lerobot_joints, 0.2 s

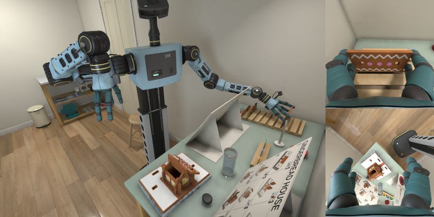R joints 107 81 -83 115 103 -110 -114, 383 -359 363, 0 0 -100, -86 50 0, 112, tips 19 -66 131, 19 66 131, -19 66 131, -19 -66 131. L joints 1 36 23 65 -108 24 -134, 536 635 76, 87 26 -42, 28 -96 0, 112, tips 19 70 128, 19 -72 128, -19 -69 129, -19 68 130. Torso joints 810. Base. Camera 929 -421 606, -80 40 -45, 48 87 -8
{"right_j1.pos": 107.0, "right_j2.pos": 81.3, "right_j3.pos": -82.9, "right_j4.pos": 114.7, "right_j5.pos": 102.8, "right_j6.pos": -110.5, "right_j7.pos": -113.9, "right_grip.pos": 100, "right_thumb_x.pos": 18.6, "right_thumb_y.pos": -65.9, "right_thumb_z.pos": 131.1, "right_index_x.pos": 18.6, "right_index_y.pos": 65.8, "right_index_z.pos": 131.2, "right_middle_x.pos": -18.6, "right_middle_y.pos": 65.7, "right_middle_z.pos": 131.2, "right_ring_x.pos": -18.6, "right_ring_y.pos": -65.7, "right_ring_z.pos": 131.2, "left_j1.pos": 1.1, "left_j2.pos": 35.7, "left_j3.pos": 22.9, "left_j4.pos": 64.6, "left_j5.pos": -108.3, "left_j6.pos": 23.6, "left_j7.pos": -134.3, "left_grip.pos": 100, "left_thumb_x.pos": 18.7, "left_thumb_y.pos": 70.4, "left_thumb_z.pos": 127.8, "left_index_x.pos": 18.6, "left_index_y.pos": -72.1, "left_index_z.pos": 127.8, "left_middle_x.pos": -18.6, "left_middle_y.pos": -69.2, "left_middle_z.pos": 129.0, "left_ring_x.pos": -18.6, "left_ring_y.pos": 68.5, "left_ring_z.pos": 129.6, "t1.pos": 809.8, "forward.pos": 0.0, "left.pos": 0.0, "turn_left.pos": 0.0}

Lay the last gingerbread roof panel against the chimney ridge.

{"right_j1.pos": 107.0, "right_j2.pos": 81.3, "right_j3.pos": -82.9, "right_j4.pos": 114.7, "right_j5.pos": 102.8, "right_j6.pos": -110.5, "right_j7.pos": -113.9, "right_grip.pos": 100, "right_thumb_x.pos": 18.6, "right_thumb_y.pos": -65.8, "right_thumb_z.pos": 131.2, "right_index_x.pos": 18.6, "right_index_y.pos": 65.7, "right_index_z.pos": 131.2, "right_middle_x.pos": -18.6, "right_middle_y.pos": 65.7, "right_middle_z.pos": 131.2, "right_ring_x.pos": -18.6, "right_ring_y.pos": -65.7, "right_ring_z.pos": 131.2, "left_j1.pos": 0.7, "left_j2.pos": 35.2, "left_j3.pos": 23.9, "left_j4.pos": 65.5, "left_j5.pos": -107.4, "left_j6.pos": 23.5, "left_j7.pos": -135.5, "left_grip.pos": 100, "left_thumb_x.pos": 18.7, "left_thumb_y.pos": 65.9, "left_thumb_z.pos": 129.6, "left_index_x.pos": 18.6, "left_index_y.pos": -63.6, "left_index_z.pos": 131.2, "left_middle_x.pos": -18.6, "left_middle_y.pos": -63.7, "left_middle_z.pos": 130.9, "left_ring_x.pos": -18.6, "left_ring_y.pos": 62.0, "left_ring_z.pos": 132.1, "t1.pos": 809.9, "forward.pos": -0.1, "left.pos": -0.2, "turn_left.pos": 0.0}
